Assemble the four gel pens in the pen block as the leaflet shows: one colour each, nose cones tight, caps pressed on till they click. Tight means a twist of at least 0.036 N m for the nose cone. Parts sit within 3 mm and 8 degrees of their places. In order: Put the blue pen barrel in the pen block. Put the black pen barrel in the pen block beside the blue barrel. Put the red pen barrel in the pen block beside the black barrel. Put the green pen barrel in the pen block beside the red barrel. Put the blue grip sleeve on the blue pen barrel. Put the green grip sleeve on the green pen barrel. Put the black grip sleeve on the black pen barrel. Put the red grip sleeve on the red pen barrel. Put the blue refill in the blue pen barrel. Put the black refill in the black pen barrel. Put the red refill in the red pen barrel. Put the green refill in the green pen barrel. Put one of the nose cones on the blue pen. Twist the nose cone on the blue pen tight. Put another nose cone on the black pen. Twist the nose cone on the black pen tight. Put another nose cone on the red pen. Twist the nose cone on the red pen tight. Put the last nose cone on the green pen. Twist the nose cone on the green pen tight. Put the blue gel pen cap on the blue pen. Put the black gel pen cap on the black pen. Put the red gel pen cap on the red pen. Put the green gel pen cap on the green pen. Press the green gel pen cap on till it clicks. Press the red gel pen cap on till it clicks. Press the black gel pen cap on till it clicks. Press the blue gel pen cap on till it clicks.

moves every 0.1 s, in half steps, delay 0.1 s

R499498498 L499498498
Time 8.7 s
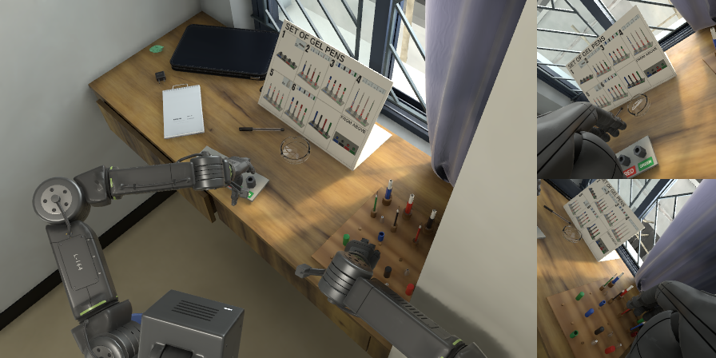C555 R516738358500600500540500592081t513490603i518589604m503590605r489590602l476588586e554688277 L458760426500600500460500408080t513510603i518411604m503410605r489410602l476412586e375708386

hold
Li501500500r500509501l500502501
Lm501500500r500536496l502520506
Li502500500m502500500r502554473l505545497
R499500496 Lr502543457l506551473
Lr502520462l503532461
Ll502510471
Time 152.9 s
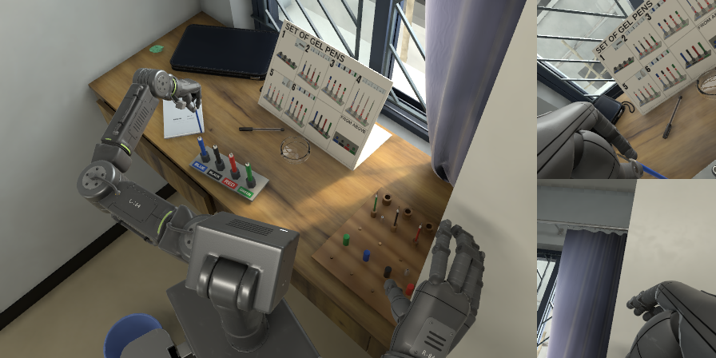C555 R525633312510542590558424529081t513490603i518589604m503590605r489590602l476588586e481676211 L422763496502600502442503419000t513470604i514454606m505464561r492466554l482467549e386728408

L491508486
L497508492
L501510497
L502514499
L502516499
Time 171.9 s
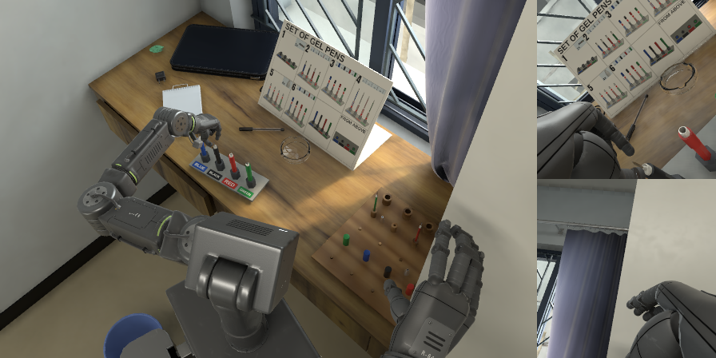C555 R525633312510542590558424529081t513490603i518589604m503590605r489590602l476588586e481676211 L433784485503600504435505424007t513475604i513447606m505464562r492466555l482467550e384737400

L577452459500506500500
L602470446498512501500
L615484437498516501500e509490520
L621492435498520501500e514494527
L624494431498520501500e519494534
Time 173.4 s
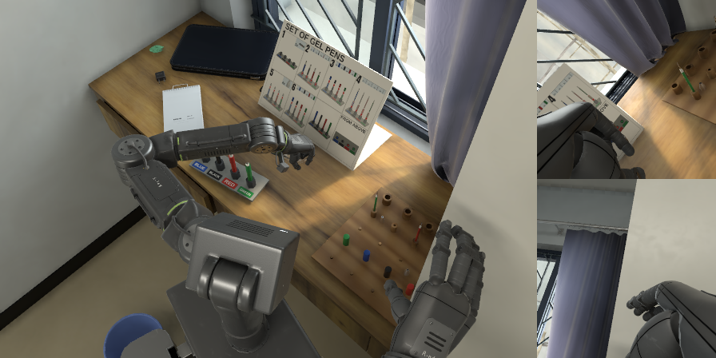C555 R525633312510542590558424529081t513490603i518589604m503590605r489590602l476588586e481676211 L501775449502600501412502453007t513475604i513447606m505464562r492466555l482467550e408724429

L620496433500520500500
L620496433500520500500
L622494432498520501500
L622496432498522501500
L622496432500522500500
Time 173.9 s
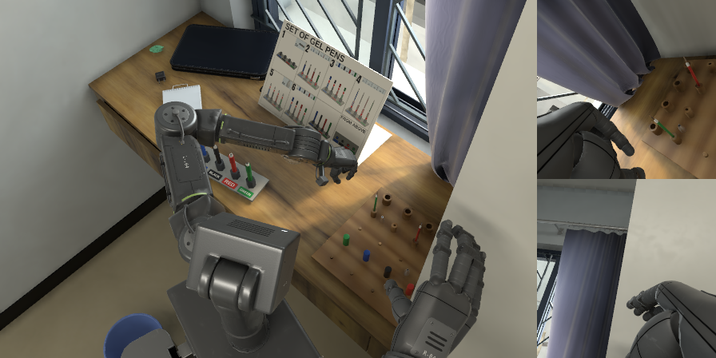C555 R525633312510542590558424529081t513490603i518589604m503590605r489590602l476588586e481676211 L526774435501600500406501466007t513475604i513447606m505464562r492466555l482467550e434714440

L620496433500522500500
L620494433500520500500e633470498
L620496431499520498500
L618500433499518498500
L613506437499516498500
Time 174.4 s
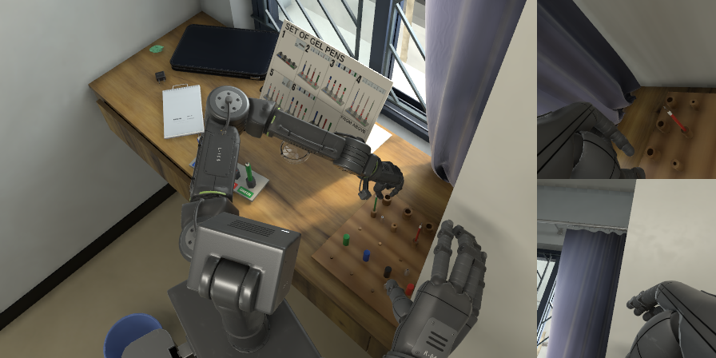C555 R526633312510542590558424529081t513490603i518589604m503590605r489590602l476588586e481676211 L549774423500600500402500480007t513475604i513447606m505464562r492466555l482467550e457709440

L595522446500512500500
L572536459
L542544476
L518540491501502497500
L504526499
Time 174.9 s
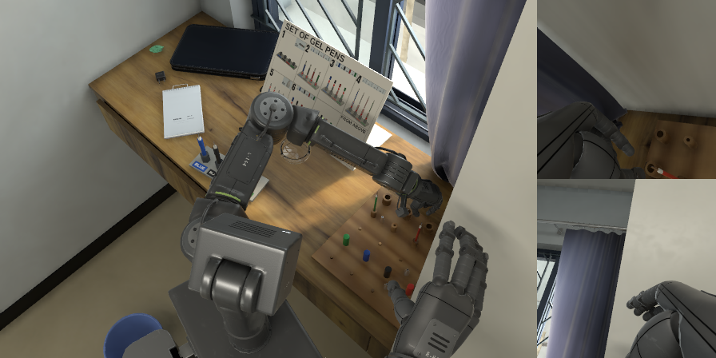C555 R526633312510542590558424529081t513490603i518589604m503590605r489590602l476588586e481676211 L568779412499600500401499488007t513475604i513447606m505464562r492466555l482467550e478711435

hold
hold
hold
hold
hold
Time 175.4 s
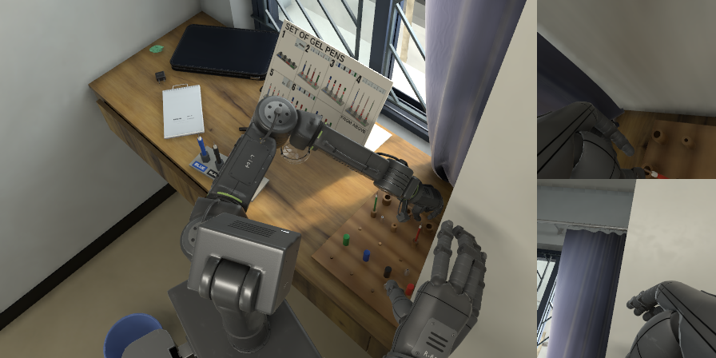C555 R526633312510542590558424529081t513490603i518589604m503590605r489590602l476588586e481676211 L569782412500600500401500489007t513475604i513447606m505464562r492466555l482467550e480713435

hold
L494498502e500494500
hold
L494498500
L496500499
hold
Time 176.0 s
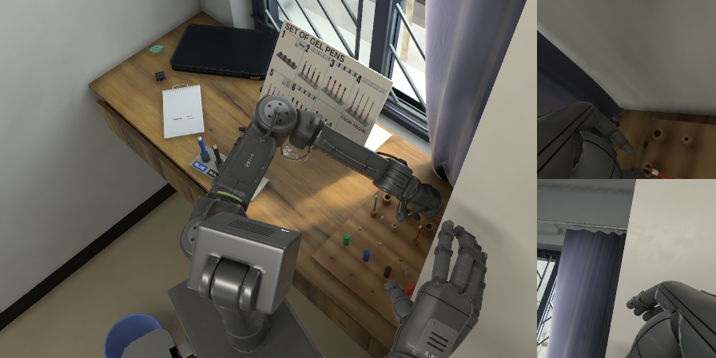C555 R526633312510542590558424529081t513490603i518589604m503590605r489590602l476588586e481676211 L569782412500600500401500489007t513475604i513447606m505464562r492466555l482467550e479712435

hold
hold
L500512500
L500528500
L500546500
L499554498
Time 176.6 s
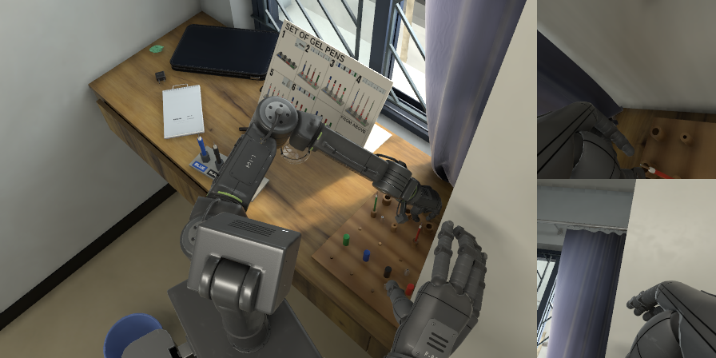C555 R526633312510542590558424529081t513490603i518589604m503590605r489590602l476588586e481676211 L569786412500600500401500488007t513475604i513447606m505464562r492466555l482467550e480714435

L497550499
L497538499
L497522499
hold
hold
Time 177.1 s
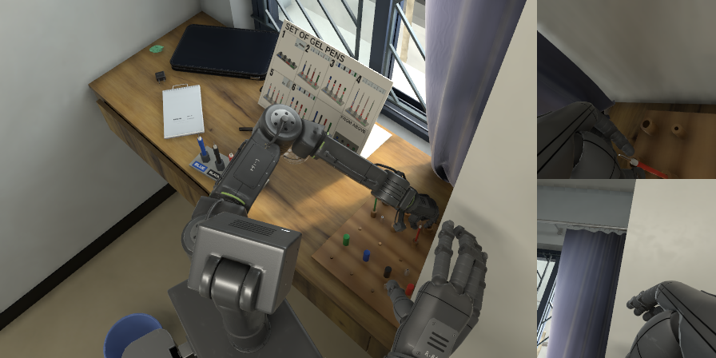C555 R526633312510542590558424529081t513490603i518589604m503590605r489590602l476588586e481676211 L569794412500600500401500489007t513475604i513447606m505464562r492466555l482467550e481719434

Lt500498500i500504500
Lt500496500i501506500
Lt500496500i501507499
Lt500496500i501507499
Lt500496500
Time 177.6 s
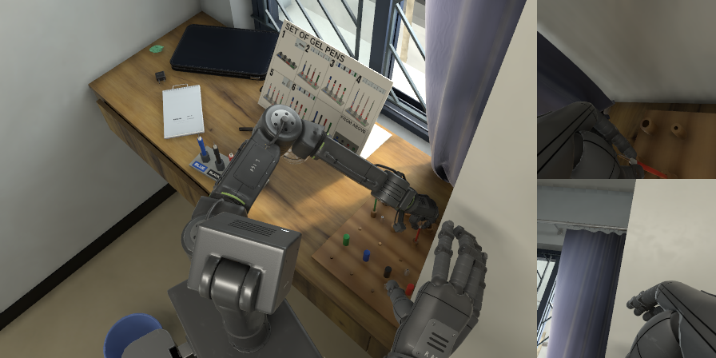C555 R526633312510542590558424529081t513490603i518589604m503590605r489590602l476588586e481676211 L569794412500600500401500489000t513471604i514454605m505464562r492466555l482467550e481719434

Lt500498500i500503500
Lt500499500i500500499
Li500500499m500500499r500500499l501500499
hold
Li500502500
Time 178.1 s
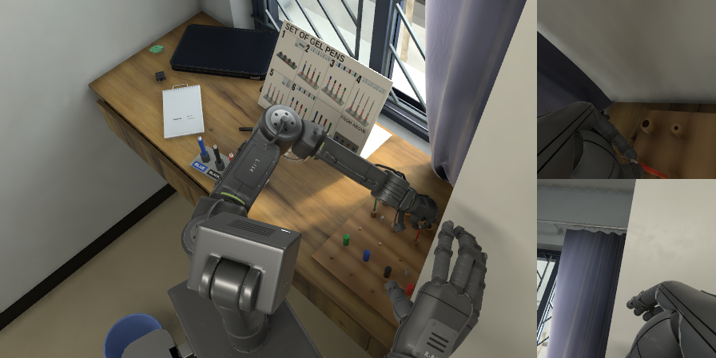C555 R526633312510542590558424529081t513490603i518589604m503590605r489590602l476588586e481676211 L569794412500600500401500489000t512471605i514454605m505464562r492466555l482467550e481719434

hold
hold
Lt500498499
L498490501
Re498500501 L498474501e498480501
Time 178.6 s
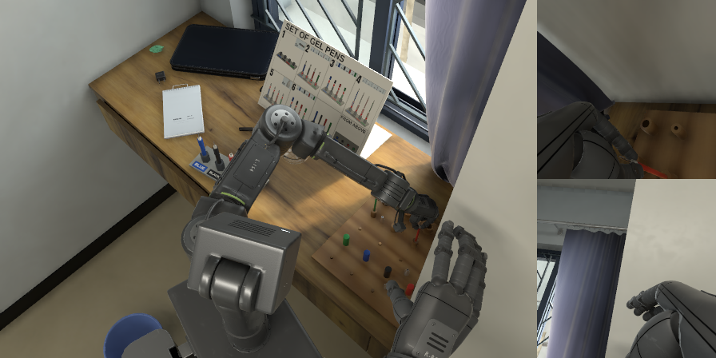C555 R526633312510542590558424529081t513490603i518589604m503590605r489590602l476588586e481676211 L569794412500600500401500489000t512471604i514455606m505464561r492466554l482467549e481719434

L498454501
L496438499
L481428507500498500500
L458426520500496500500
L428434537500492500500
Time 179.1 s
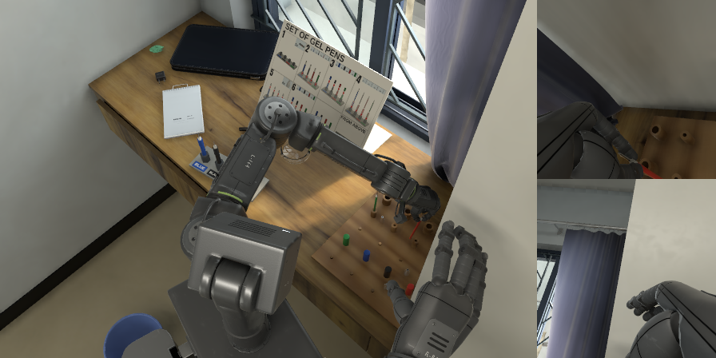C555 R526633312510542590558424529081t513490603i518589604m503590605r489590602l476588586e480676211 L566782413500600500401500488000t512470604i514455606m505464561r492466554l482467549e477712436

L404446552500486500500e395474528
L388460560498482501500
L380468563498480501500
L378472564499480503500
L378474564501478502500
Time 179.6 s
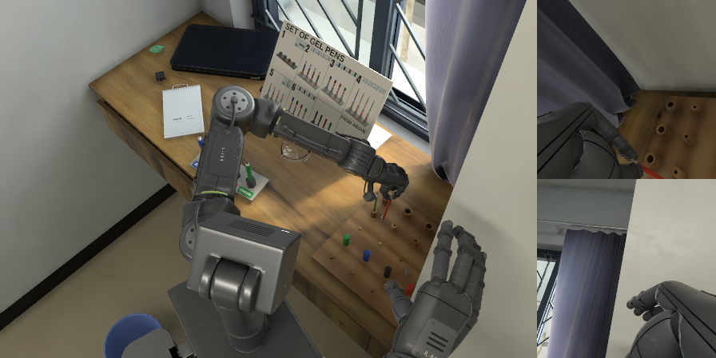C555 R526633312510542590558424529081t513490603i518589604m503590605r489590602l476588586e481676211 L545773425501600500403501476000t512470604i514455606m505464561r492466554l482467549e452710441

L379474565501478502500
L378474564501478502500
L378474564501478502500
L378474564501478502500
L379476565501478502500
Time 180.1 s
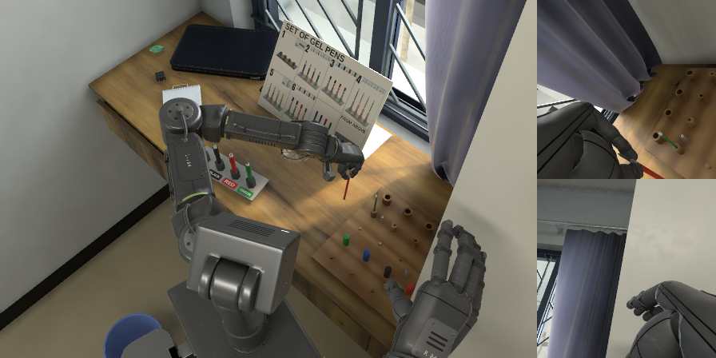C555 R526633312510542590558424529081t513490603i518589604m503590605r489590602l476588586e481676211 L522768438501600500407501463000t512470604i514455606m505464561r492466554l482467549e429715439

L379476565498478501500
L379476565498478501500e397552440
L378474564501478502500e406554436
L378474564501478502500e421554435
L379476565501478502500
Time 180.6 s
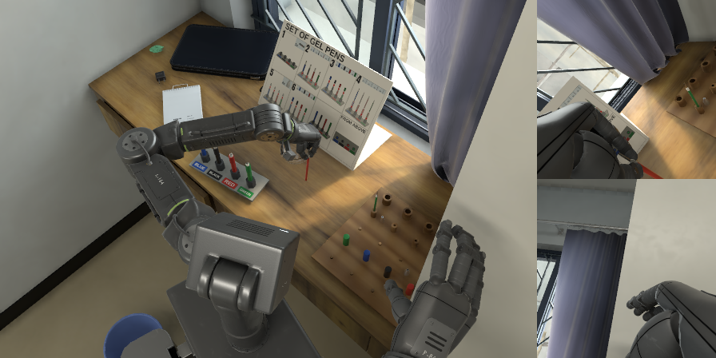C555 R525633312510542590558424529081t513490603i518589604m503590605r489590602l476588586e481676211 L497763452501600500414501449000t512470604i514455606m505464561r492466554l482467549e405725427

L379476565499478503500
L379476565501478502500
L379474565501478502500e451506448
L379474565501478502500e455488453
L379476565501480502500e462480459
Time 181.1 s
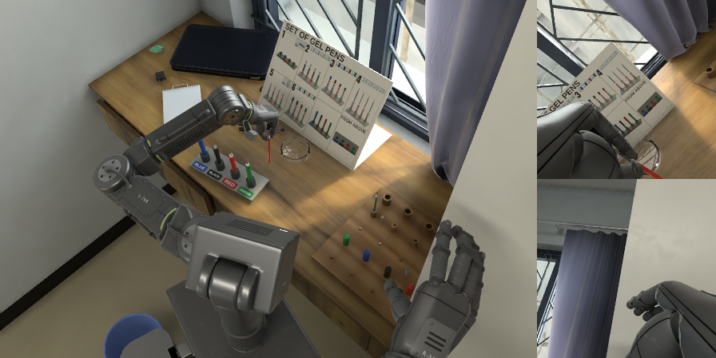C555 R525633312510542590558424529081t513490603i518589604m503590605r489590602l476588586e481676211 L470757466501600500424500435000t512470604i514455606m505464561r492466554l482467549e391731413

L381482565501482502500e468474465
L393496558501484502500e474480469
L413516547
L440532533501494502500
L468538518
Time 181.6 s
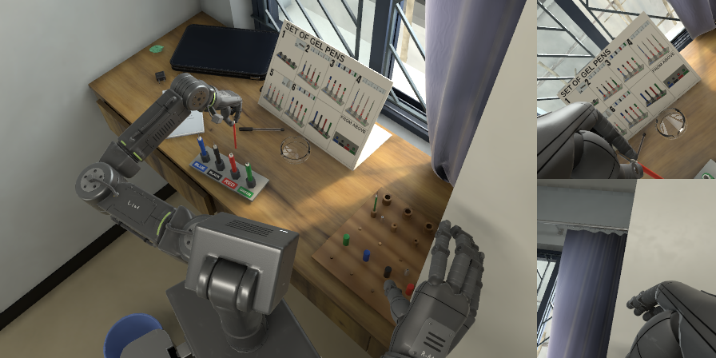C555 R525633312510542590558424529081t513490603i518589604m503590605r489590602l476588586e481675211 L450757477501600499431500428000t512470604i514455606m505464561r492466554l482467549e386728407

L488532507
hold
hold
hold
hold
hold
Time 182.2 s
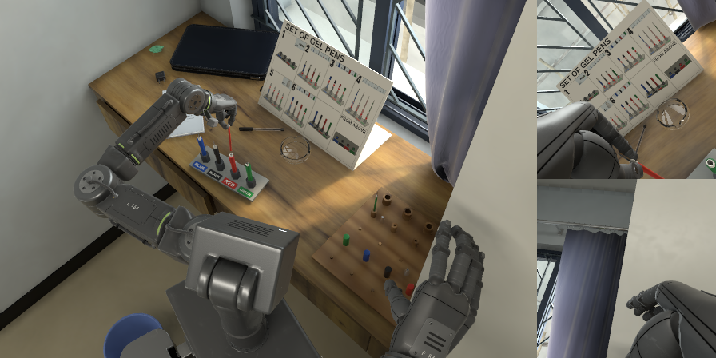C555 R525633312510542590558424529081t513490603i518589604m503590605r489590602l476588586e481675211 L447762479500600500431500427000t512470604i514455606m505464561r492466554l482467549e385728406

L504500499
L506500498
hold
hold
L503498497
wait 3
L504488501
L510480503
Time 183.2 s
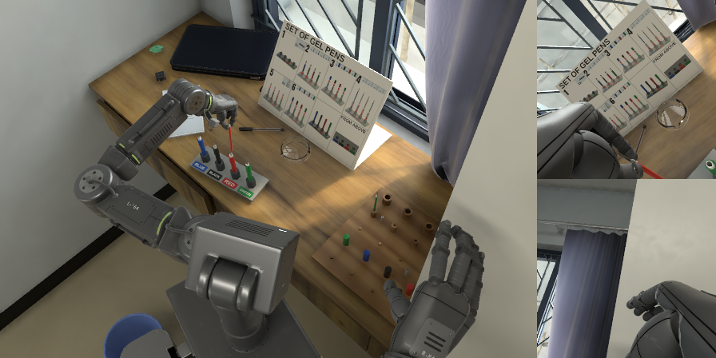C555 R525633312510542590558424529081t513490603i518589604m503590605r489590602l476588586e481675211 L448762479500600500431500428000t512470604i514455606m505464561r492466554l482467549e385728406

L519482512
L526492518
L523506515
L514516508
L507516502
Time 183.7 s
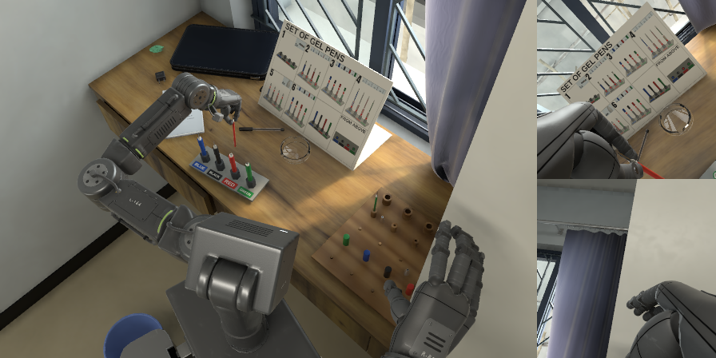C555 R525633312510542590558424529081t513490603i518589604m503590605r489590602l476588586e481675211 L451760481500600499431500428000t512470604i514455606m505464561r492466554l482467549e387727410

hold
hold
L501498497
hold
hold
L482502485506500494500e483518472
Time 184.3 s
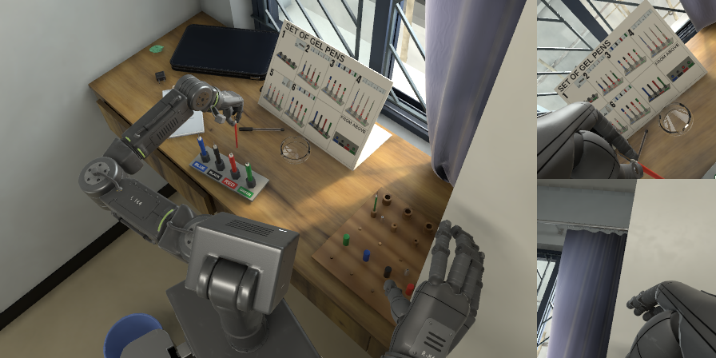C555 R525633312510542590558424529081t513490603i518589604m503590605r489590602l476588586e481675211 L451762482500600500431500428000t512470604i514455606m505464561r492466554l482467549e387727410

L465506474510500488500e470530447
L458508466512498487500e466534436
L464506471510498488500
L478506480
L490508491
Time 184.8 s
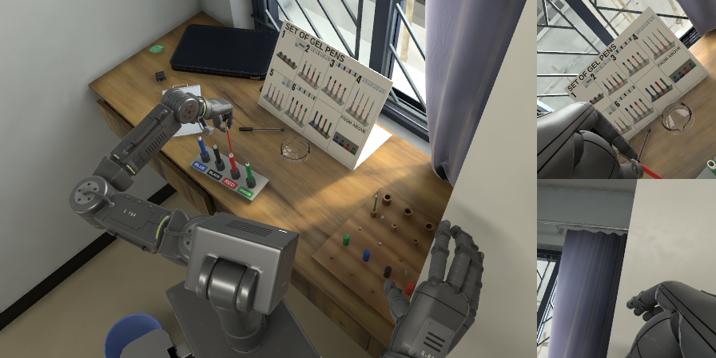C555 R525633312510542590558424529081t513490603i518589604m503590605r489590602l476588586e481676211 L445763477507600506432510427000t512470604i514455606m505464561r492466554l482467549e382732401

L499512498
L502514499
L502516499
L501516497
hold
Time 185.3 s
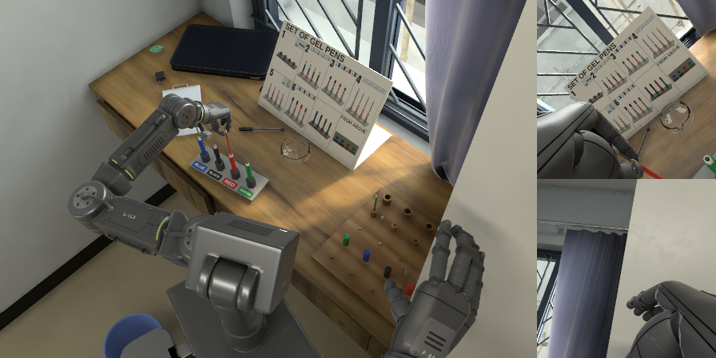C555 R525633312510542590558424529081t513490603i518589604m503590605r489590602l476588586e481676211 L444766477508599507432510427000t512470604i514455606m505464561r492466554l482467549e381733398

L502504499
hold
hold
hold
hold
L501514497
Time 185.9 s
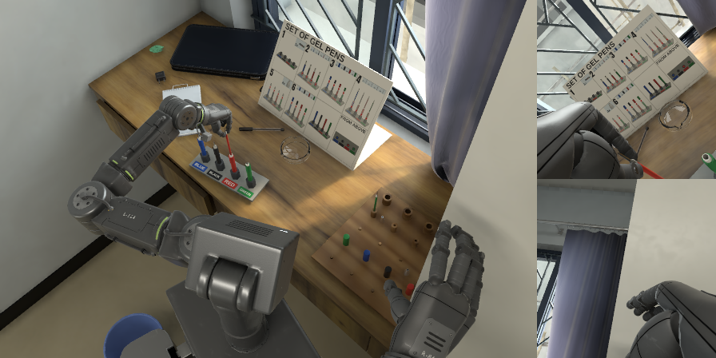C555 R525633312510542590558424529081t513490603i518589604m503590605r489590602l476588586e481676211 L444767477508599507432510427000t512470604i514455606m505464561r492466554l482467549e381733398

L501534497
L502564499
L502584499e502520495
L502592499e506526498
L502584499e506526498
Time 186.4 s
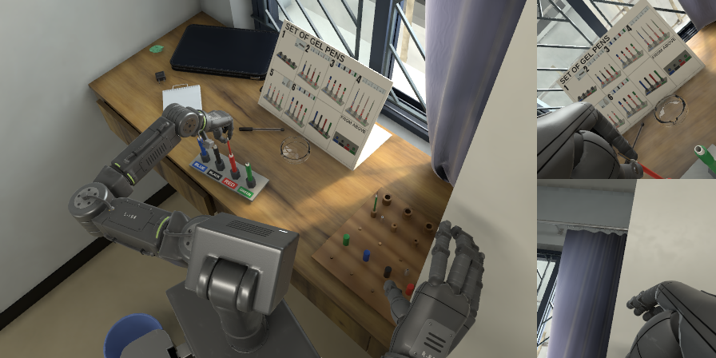C555 R525633312510542590558424529081t513490603i518589604m503590605r489590602l476588586e481676211 L444776477508599507432510427000t512470604i514455606m505464561r492466554l482467549e381734398

L502564499
L501544497
L501524497
hold
hold
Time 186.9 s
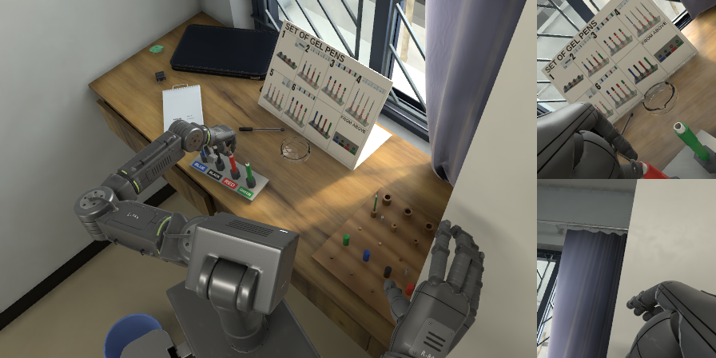C555 R525633312510542590558424529081t513490603i518589604m503590605r489590602l476588586e481676211 L444789477508599507432510427000t512470604i514455606m505464561r492466554l482467549e382738398

hold
hold
Lt500499500i500501500
Lt500501500i500499500
Lt500502500i500499500
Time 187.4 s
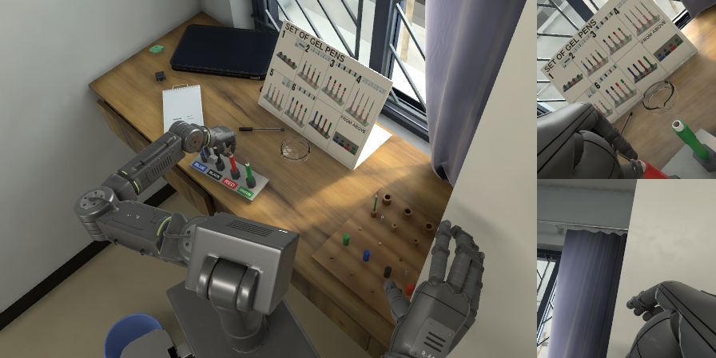C555 R525633312510542590558424529081t513490603i518589604m503590605r489590602l476588586e481676211 L444789477508599507432510427000t512471604i514454606m505464561r492466554l482467549e382738398

Lt500502500i500498500
Lt500503500i499497500
Lt500504500i499493500
Lt500502500m500500501r500500501l500500501
hold
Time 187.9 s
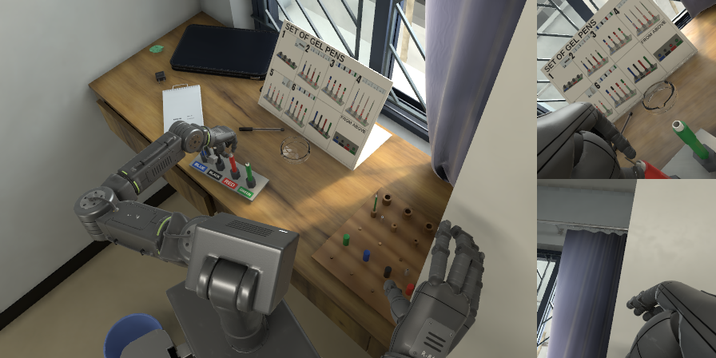C555 R525633312510542590558424529081t513490603i518589604m503590605r489590602l476588586e481676211 L444789477508599507432510427006t512475604i513449606m505464561r492466554l482467549e382738398

hold
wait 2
L502482499
L504462499
L506444498
L513436495500502500500e499490503
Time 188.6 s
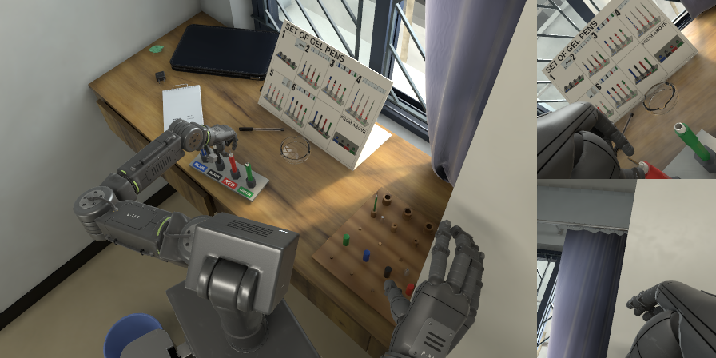C555 R525633312510542590558424529081t513490603i518589604m503590605r489590602l476588586e481676211 L444786477508599507432510427007t512475604i513447606m505464562r492466555l482467550e382737398

L539442484500504500500
L571454472498506501500
L600470459499510503500
L619482452499514503500e524484549
L626490450499516503500e534488558
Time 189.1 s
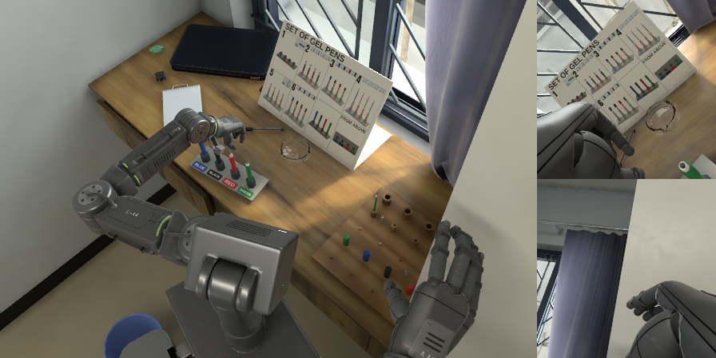C555 R525633312510542590558424529081t513490603i518589604m503590605r489590602l476588586e481676211 L453776473508600506430510429007t512475604i513447606m505464562r492466555l482467550e383734401

L630494448497516503500e544488567
L630494448497516503500e553484574
L630494448497518503500e560478578
L630494448499518503500
L630494448499518503500
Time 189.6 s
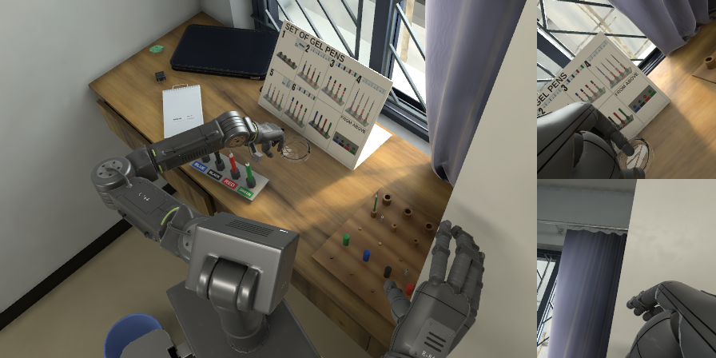C555 R525633312510542590558424529081t513490603i518589604m503590605r489590602l476588586e481675211 L483775462505600504421506439007t512475604i513447606m505464562r492466555l482467550e395730418

L629496446497516503500
L629494446497516503500
L629494446497516503500
L629494446499518503500
L629496446499518503500
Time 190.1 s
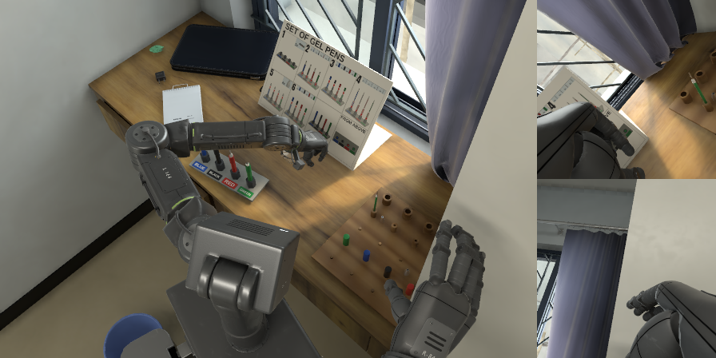C555 R525633312510542590558424529081t513490603i518589604m503590605r489590602l476588586e480675211 L510774451502600502414503449007t512475604i513447606m505464562r492466555l482467550e417719434

L629496446499518503500
L626500448499516503500e639456530
L620506450498514501500e637462518
L602522459500512500500
L579536467500508500500
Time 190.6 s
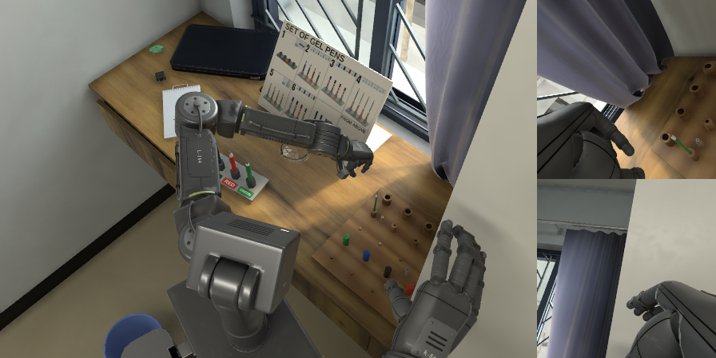C555 R526633312510542590558424529081t513490603i518589604m503590605r489590602l476588586e480675211 L536775441500600500409500459007t512475604i513447606m505464562r492466555l482467550e445710441

L546544479
L520540491
L503526497
hold
hold
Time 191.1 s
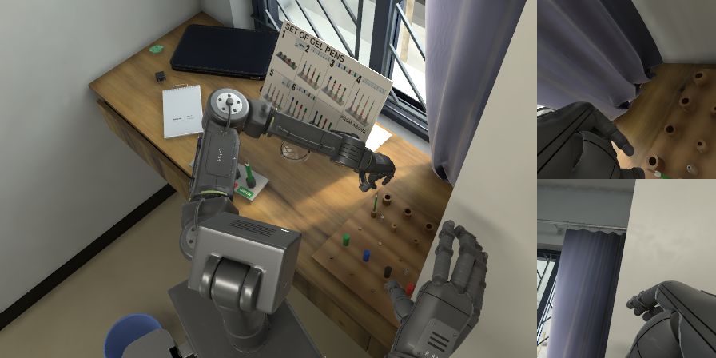C555 R526633312510542590558424529081t513490603i518589604m503590605r489590602l476588586e480676211 L545782437500600500408500462007t512475604i513447606m505464562r492466555l482467550e453712441

hold
hold
hold
hold
L496498499
hold
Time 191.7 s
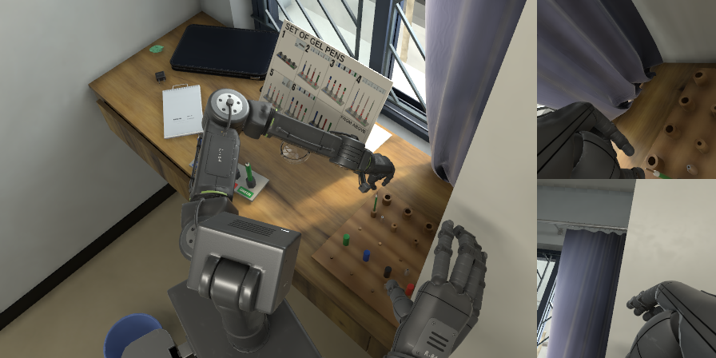C555 R526633312510542590558424529081t513490603i518589604m503590605r489590602l476588586e481675211 L544782437500600500408500462007t512475604i513447606m505464562r492466555l482467550e453712441

hold
hold
hold
L497512497
L496528495
L496546495
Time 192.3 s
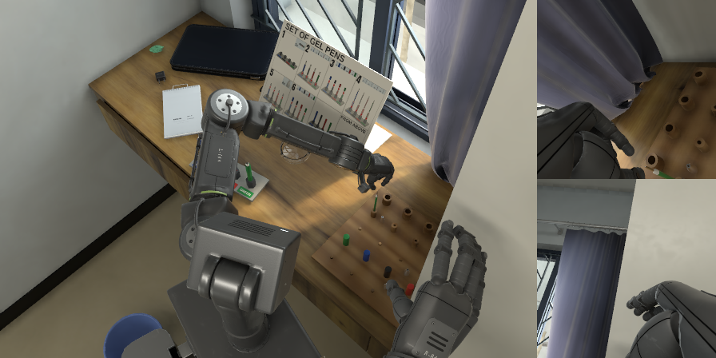C555 R526633312510542590558424529081t513490603i518589604m503590605r489590602l476588586e481675211 L544784437500600500408500462007t512475604i513447606m505464562r492466555l482467550e453713441

L499554496
L499550496
L499538496
L497522499
Le502498499
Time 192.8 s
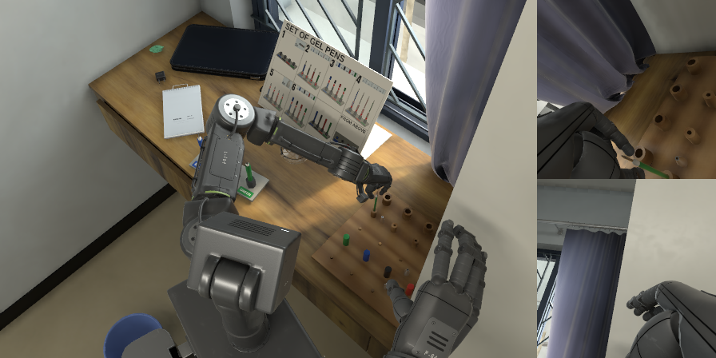C555 R526633312510542590558424529081t513490603i518589604m503590605r489590602l476588586e481675211 L544794437500600500408500462007t512475604i513447606m505464562r492466555l482467550e456717441

hold
Lt500497500i500504500
Lt501495500i501506500
Li501506500
Lt500496500i501507500
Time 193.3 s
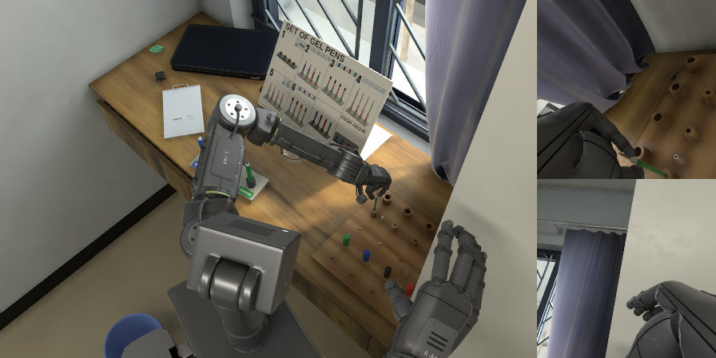C555 R526633312510542590558424529081t513490603i518589604m503590605r489590602l476588586e481676211 L544794437500600500408500462002t513472604i513451606m505464562r492466555l482467550e456716441

Lt500496500i501506499
Lt500498500
Lt500499499i500502499
Lm500500499r500500499l500500499
hold
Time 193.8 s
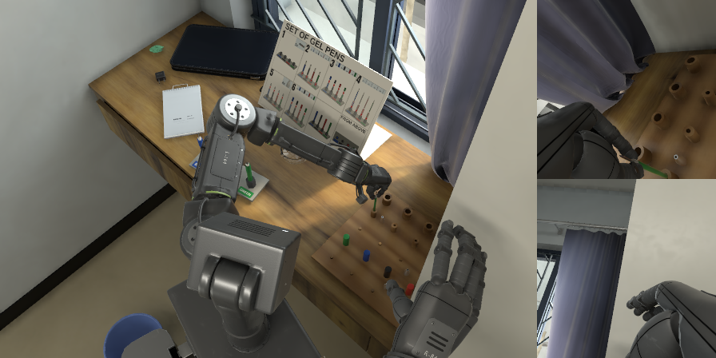C555 R526633312510542590558424529081t513490603i518589604m503590605r489590602l476588586e481676211 L544794437500600500408500462000t513471604i514455606m505464562r492466555l482467550e456716441

hold
hold
L499482498
L499464498
L497444499
L490430502
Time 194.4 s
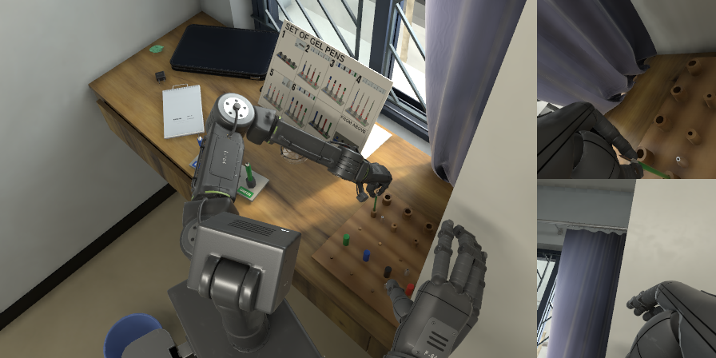C555 R526633312510542590558424529081t513490603i518589604m503590605r489590602l476588586e481676211 L544790437500600500408500462000t513471604i514455606m505464561r492466554l482467549e455715441

L469424509500498500500
L444424521500496500500
L414432532500492500500
L393442539500490500500
L382452543498490501500t501498500
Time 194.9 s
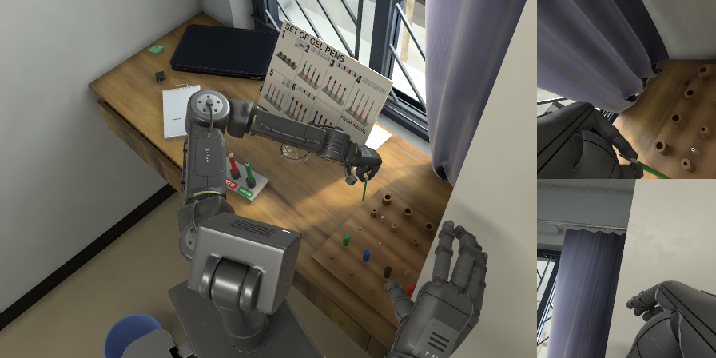C555 R526633312510542590558424529081t513490603i518589604m503590605r489590602l476588586e481676211 L534776441500600501409500459000t513471604i514455606m505464561r492466554l482467549e443712441

L376458545498490501500
L376460545498488501500
L374462546500488500500
L375462548501488502500e389558440
L375462548501488502500e405564437
